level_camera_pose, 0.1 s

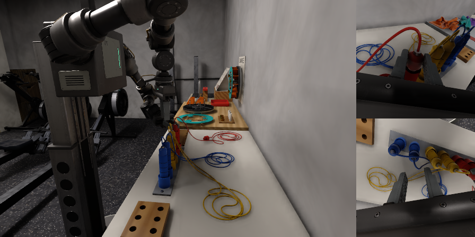R -56 198 771, 0 100 0, -37 0 93, 33. L -27 307 977, 59 20 -79, -80 0 -60, 29. Base. Camera 474, -1 26 96, 100 2 0
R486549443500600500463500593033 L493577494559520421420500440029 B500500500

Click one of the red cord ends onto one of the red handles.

L493580494559521422420500440000
